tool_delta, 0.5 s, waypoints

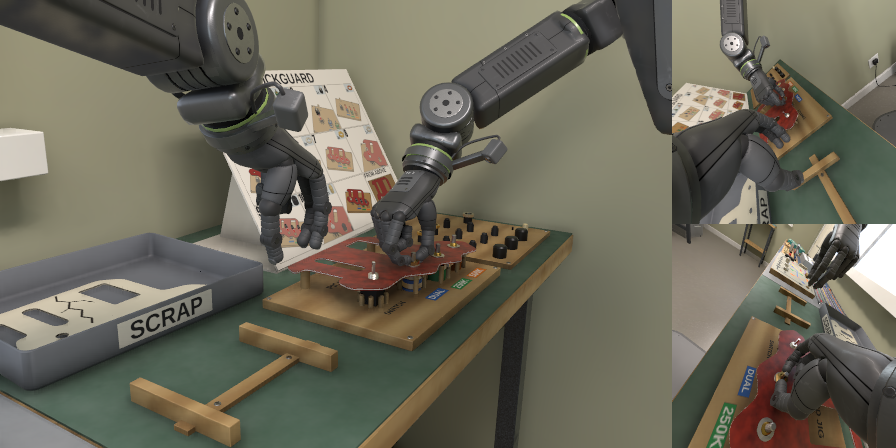R 94 243 697, 9 99 -12, -77 -1 -64, 3, tips 14 28 90, 16 50 90, 5 36 56, -8 33 51, -18 33 46. L -38 164 531, 0 100 0, -52 0 -85, 40, tips 13 -13 104, 20 -66 105, 6 -65 105, -8 -34 56, -18 -33 50. Base. Camera 273, 0 26 96, 100 -1 0

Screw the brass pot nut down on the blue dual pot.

R501501499507502445503t500498500i499502500m500500502r500500501l500500501 L500500500500500500499t500500500i500501500m500499500r499500500l500500500 B500500500
